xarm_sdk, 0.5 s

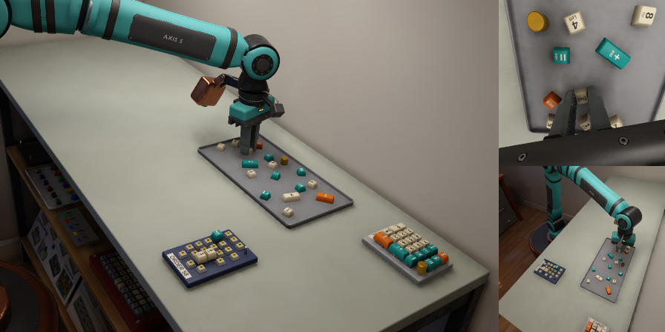R 748 -161 18, 0 0 -100, -93 -38 0, 17. Camera 138 -1164 658, 45 73 -51, 87 -48 8
arm.set_servo_cartesian([747.7, -161.1, 18.1, -179.9, 0.0, -67.8])
arm.set_gripper_position(129)

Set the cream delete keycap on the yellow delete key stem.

arm.set_servo_cartesian([727.2, -182.7, 58.4, -180.0, 0.1, -75.1])
arm.set_gripper_position(0)
